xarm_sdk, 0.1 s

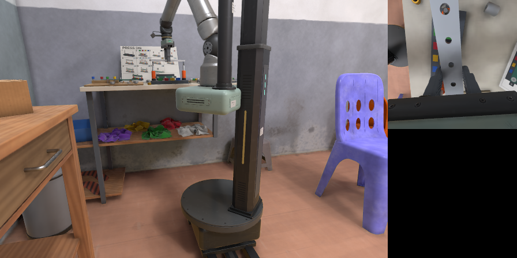R 507 -247 950, 0 0 -100, 84 -55 0, 35. Base. Camera -402 906 876, 51 -82 -26, -85 -52 -1
arm.set_servo_cartesian([506.7, -247.1, 950.2, -179.9, 0.2, 56.9])
arm.set_gripper_position(268)
base.move(0.0, 0.0, 0.0)

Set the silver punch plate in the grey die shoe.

arm.set_servo_cartesian([506.4, -246.9, 957.6, -179.9, 0.2, 56.7])
arm.set_gripper_position(190)
